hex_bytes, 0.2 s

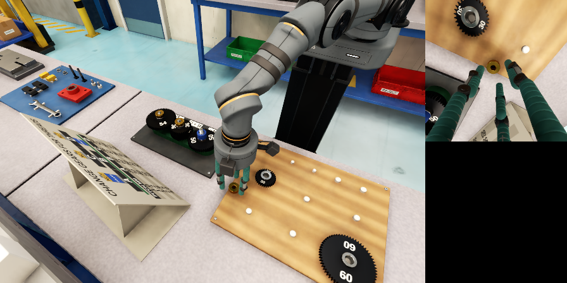R 34 557 326, -1 100 -1, 64 0 -77, 50. Base. Camera 1436, -4 75 66, 100 5 0

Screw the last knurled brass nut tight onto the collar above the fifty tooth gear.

8257E88428008008009BC800800800
